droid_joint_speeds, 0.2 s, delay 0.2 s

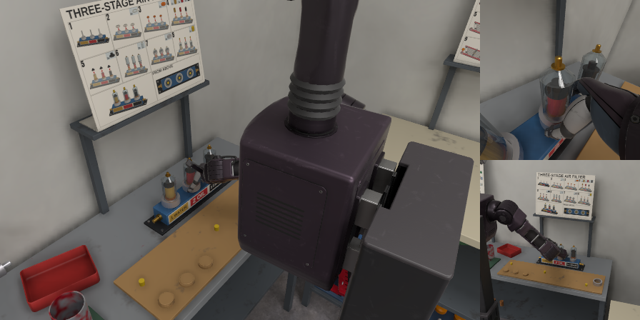R joints 17 40 -37 77 -7 -48 126, 541 -336 74, 54 22 -81, 37 -93 0, 51, tips 10 5 104, 20 69 106, 5 69 105, -8 36 47, -18 35 43. Torso joints 850. Base. Camera -91 410 852, 42 -70 -58, -85 -53 2

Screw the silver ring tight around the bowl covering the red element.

[0.00, 0.00, 0.01, 0.01, 0.00, -0.01, -0.01, 0.55, 0.000, 0.000, 0.000, 0.000, 0.000, 0.000, 0.000, 0.000, 0.000, 0.000, 0.000, 0.000, 0.000, 0.000, 0.000, 0.000, 0.000, 0.000, 0.00]
